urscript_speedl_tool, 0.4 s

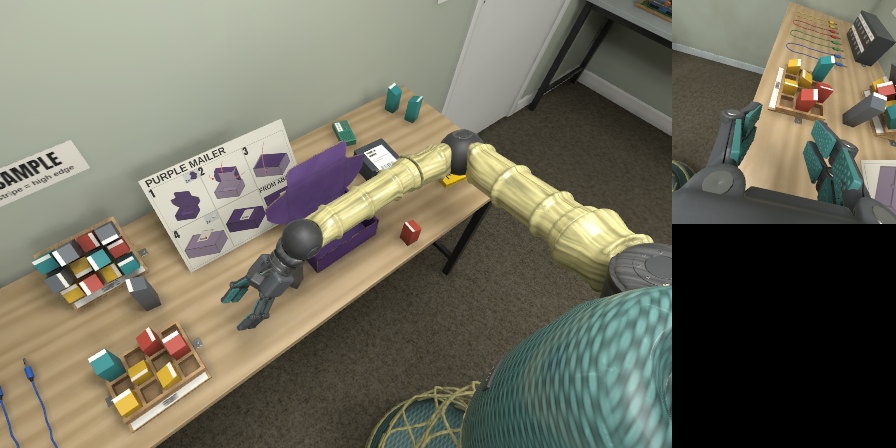R -185 875 347, -61 66 -43, -58 0 81, 66. Base. Camera 1053, 3 83 56, 100 -4 0

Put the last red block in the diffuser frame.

speedl(in_tool([-0.133, -0.003, -0.196, -0.02, 0.05, 0.01]), a=5)
rq_move(105)
set_base([0.000, 0.000, 0.000])
